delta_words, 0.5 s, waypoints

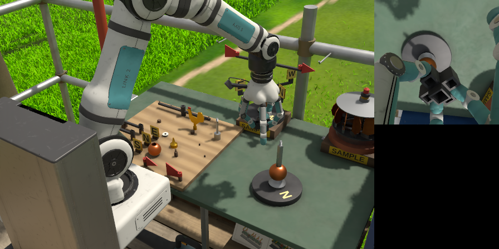R 190 669 1034, 3 100 3, 97 -4 24, 34, tips 0 -25 146, 89 -29 145, 14 20 145, -15 21 146, -89 -29 145. Base. Camera 901, -3 54 84, 100 5 0

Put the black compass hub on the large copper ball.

R right 49 down 5 near 48 ccw 3 close 15t500513494i500500500m494492495r507490494l500500500 B500500500
